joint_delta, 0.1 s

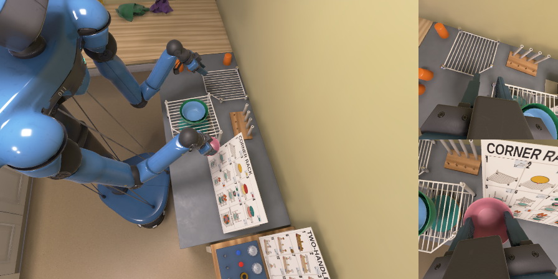R joints -25 14 121 5 -107 -7, 507 4 1069, 39 27 -88, 57 -82 0, 63. L joints 34 4 137 9 -102 -8, 454 430 1106, 60 23 -77, 36 -93 0, 34. Torso joints 747. Base. Camera 459 -416 1997, 4 44 -90, 100 4 7

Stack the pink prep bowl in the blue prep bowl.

R499500501499499500508 L501500501501500499500 B500506497
